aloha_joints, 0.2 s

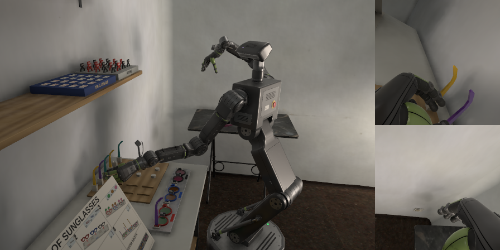R joints 118 43 -77 100 -95 98 -124, 480 -178 453, 0 0 -100, 100 0 0, 96, tips 15 -12 123, 21 106 124, 4 106 125, -13 107 122, -28 104 102. L joints 28 13 74 74 -6 -18 61, 388 774 76, 82 48 -31, 51 -86 0, 21, tips 15 -29 124, 24 -65 125, 6 -65 125, -10 -40 66, -21 -39 59. Torso joints 453. Base. Camera -700 1477 782, 60 -72 -34, -77 -64 1
[0.490, 0.220, 1.290, 1.283, -0.112, -0.323, 1.068, 0.21, 0.015, -0.029, 0.124, 0.024, -0.065, 0.125, 0.006, -0.065, 0.125, -0.010, -0.040, 0.066, -0.021, -0.039, 0.059, 2.066, 0.756, -1.352, 1.747, -1.659, 1.703, -2.168, 1.00, 0.015, -0.012, 0.123, 0.021, 0.106, 0.124, 0.004, 0.106, 0.125, -0.013, 0.107, 0.122, -0.028, 0.104, 0.102, 0.453, 0.000, 0.000, 0.000]

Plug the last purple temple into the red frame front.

[0.570, 0.265, 1.320, 1.128, -0.184, -0.219, 1.054, 0.22, 0.015, -0.029, 0.124, 0.024, -0.065, 0.125, 0.006, -0.065, 0.125, -0.010, -0.040, 0.065, -0.022, -0.040, 0.058, 2.066, 0.756, -1.352, 1.747, -1.659, 1.703, -2.168, 1.00, 0.015, -0.012, 0.123, 0.021, 0.106, 0.124, 0.004, 0.106, 0.125, -0.013, 0.107, 0.122, -0.028, 0.104, 0.102, 0.453, 0.000, 0.000, 0.000]
